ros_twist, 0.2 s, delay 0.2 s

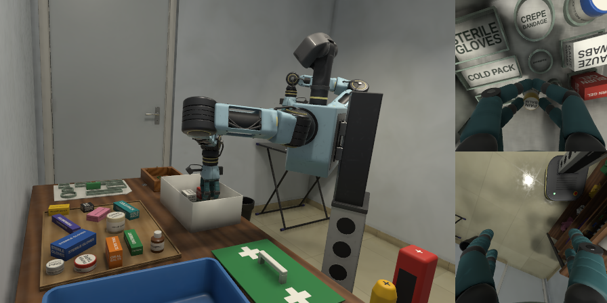R 263 -395 328, 0 0 -100, 0 100 0, 112, tips 19 -66 131, 19 66 131, -19 66 131, -19 -66 131. L 376 160 51, -2 -3 -100, 71 -71 1, 0, tips 19 7 127, 19 -4 125, -19 -19 130, -19 20 130. Base. Camera -146 1064 439, 44 -88 -19, -88 -47 8

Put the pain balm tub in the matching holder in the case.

right_twist: {linear: {x: 0.000, y: 0.000, z: 0.000}, angular: {x: 0.00, y: 0.00, z: 0.00}}
right_gripper: {position: 0.112}
right_thumb: {thumb_x: 0.000, thumb_y: 0.000, thumb_z: 0.000}
right_index: {index_x: 0.000, index_y: 0.000, index_z: 0.000}
right_middle: {middle_x: 0.000, middle_y: 0.000, middle_z: 0.000}
right_ring: {ring_x: 0.000, ring_y: 0.000, ring_z: 0.000}
left_twist: {linear: {x: -0.002, y: -0.003, z: -0.019}, angular: {x: 0.00, y: 0.00, z: 0.00}}
left_gripper: {position: 0.016}
left_thumb: {thumb_x: 0.000, thumb_y: 0.021, thumb_z: 0.006}
left_index: {index_x: 0.000, index_y: -0.030, index_z: 0.005}
left_middle: {middle_x: 0.000, middle_y: -0.030, middle_z: 0.010}
left_ring: {ring_x: 0.000, ring_y: 0.035, ring_z: 0.010}
cmd_vel: {linear: {x: 0.000, y: 0.000}, angular: {z: 0.00}}
